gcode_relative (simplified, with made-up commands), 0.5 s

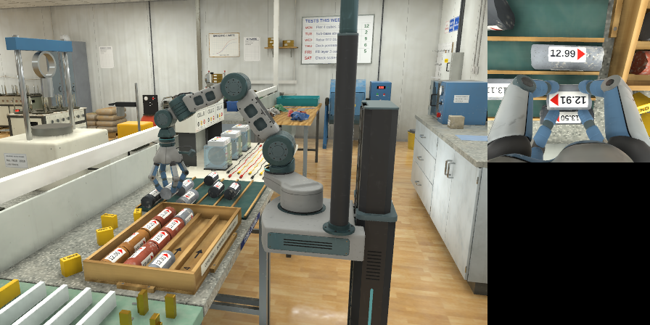R 573 -113 83, 0 1 -100, 71 71 0, 55, tips 0 -36 156, 36 0 157, 0 38 157, -38 0 157. Base. Camera -46 1262 537, 22 -94 -24, -97 -23 -1

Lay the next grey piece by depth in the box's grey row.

G91 G1 X-43.2 Y92.2 Z33.8 A0.0 B0.0 C0.0 S39.9
